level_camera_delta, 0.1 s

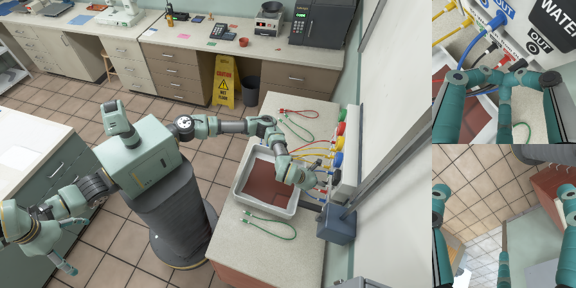R -506 691 169, 0 100 0, 99 0 11, 142, tips 0 -82 147, 71 41 147, -71 41 147. L 360 917 466, 68 71 17, 65 -47 -60, 0, tips 0 5 134, 8 -3 135, -8 -3 135. Base. Camera 1132, -6 79 61, 100 8 0

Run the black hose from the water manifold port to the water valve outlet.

R500500500 L501501501t500491492i484508488m515507487 B500500500
